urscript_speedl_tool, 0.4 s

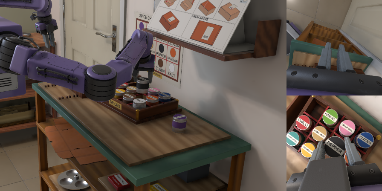R 21 483 1511, 7 84 54, 99 0 -12, 49. L -449 463 1939, 11 98 18, 72 -20 66, 18. Base. Camera 1466, 2 35 94, 100 -5 0

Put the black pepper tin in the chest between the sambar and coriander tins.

speedl(in_tool([-0.007, 0.001, 0.010, 0.00, 0.00, 0.00]), a=5) # right
rq_move(146) # right
speedl(in_tool([0.000, 0.000, 0.000, 0.00, 0.00, 0.00]), a=5) # left
rq_move(206) # left
set_base([0.000, 0.000, 0.000])
